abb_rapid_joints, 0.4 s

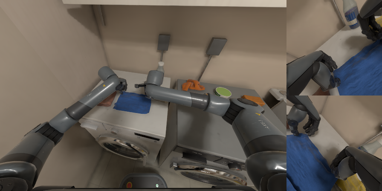R joints 60 43 -67 106 38 -76 72, 608 -28 891, -3 0 -100, 100 9 -3, 0, tips 17 46 121, 24 53 124, 6 56 124, -13 50 121. L joints 38 41 -36 101 38 -75 33, 645 148 883, -4 1 -100, -97 25 4, 29, tips 16 -24 123, 26 -70 125, 6 -69 125, -15 -69 121. Torso joints 608. Base. Head 0 46. Camera 131 0 1365, 70 0 -72, 0 -100 0
T_ROB_R: MoveAbsJ [60.0,43.1,-66.6,105.9,38.2,-75.6,71.7], vmax, fine, tool0;
T_ROB_R: g_MoveTo 0.0;
T_ROB_R: Set_thumb [16.9,45.8,120.6];
T_ROB_R: Set_index [24.1,53.4,123.6];
T_ROB_R: Set_middle [5.6,55.8,124.3];
T_ROB_R: Set_ring [-12.8,49.9,120.9];
T_ROB_L: MoveAbsJ [38.4,40.6,-36.4,100.9,37.9,-74.8,33.4], vmax, fine, tool0;
T_ROB_L: g_MoveTo 29.1;
T_ROB_L: Set_thumb [16.2,-23.8,122.9];
T_ROB_L: Set_index [25.6,-69.6,125.1];
T_ROB_L: Set_middle [5.6,-69.2,124.9];
T_ROB_L: Set_ring [-14.5,-68.5,121.3];
Set_torso [608.5];
Set_base [0.0,0.0,0.0];
Set_head [0.0,45.9];

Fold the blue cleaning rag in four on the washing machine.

T_ROB_R: Set_thumb [20.1,61.2,113.2];
T_ROB_R: Set_index [23.1,42.4,118.6];
T_ROB_R: Set_middle [5.6,48.6,120.8];
T_ROB_R: Set_ring [-12.9,49.9,120.9];
T_ROB_L: MoveAbsJ [37.1,40.2,-37.2,100.2,36.7,-73.1,33.5], vmax, fine, tool0;
T_ROB_L: g_MoveTo 27.3;
T_ROB_L: Set_thumb [17.2,-24.8,123.9];
T_ROB_L: Set_index [25.7,-69.1,125.1];
T_ROB_L: Set_middle [5.6,-68.7,124.9];
T_ROB_L: Set_ring [-14.8,-68.7,121.3];
